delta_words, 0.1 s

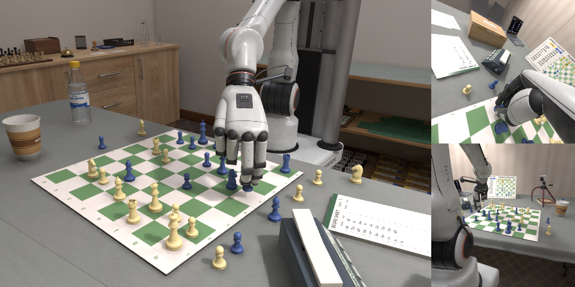R 81 356 685, 0 100 1, 1 1 -100, 2, tips 22 53 176, 34 76 178, 9 78 178, -14 60 80, -31 60 72. Base. Camera 415, 1 38 92, 100 -2 0

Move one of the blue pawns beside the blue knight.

R down 16 away 1 tipaway 0 close 2t501507498i499496499m500496499r500500500l501500500 B500500500
